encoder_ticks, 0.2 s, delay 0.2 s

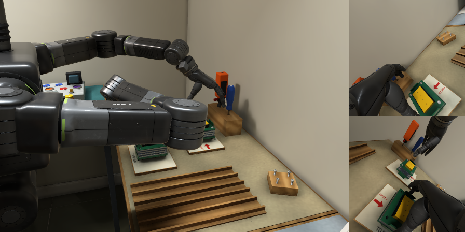R joints 85 11 -94 118 42 -103 107, 397 36 77, 4 -1 -100, 100 -7 4, 96, tips 16 -22 118, 21 113 120, 5 97 126, -13 114 118, -28 111 97. L joints 98 26 -94 80 73 -56 36, 619 55 149, 2 -1 -100, -90 43 -2, 96, tips 15 21 119, 21 -113 120, 3 -99 125, -13 -114 118, -28 -111 97. Torso joints 256. Base. Camera 113 -714 529, 40 81 -42, 90 -44 0
3010,2173,979,3385,2524,878,3266,96,16,-22,118,21,113,120,5,97,126,-13,114,118,-28,111,97,3160,2345,983,2964,2874,1415,2454,96,15,21,119,21,-113,120,3,-99,125,-13,-114,118,-28,-111,97,256,0,0,2048

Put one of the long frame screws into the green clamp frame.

3014,2173,985,3389,2531,873,3265,96,16,-22,118,21,113,120,4,102,126,-13,114,118,-28,112,97,3160,2344,983,2963,2874,1415,2454,96,15,22,119,21,-113,120,4,-98,125,-13,-114,118,-29,-112,97,256,0,0,2048
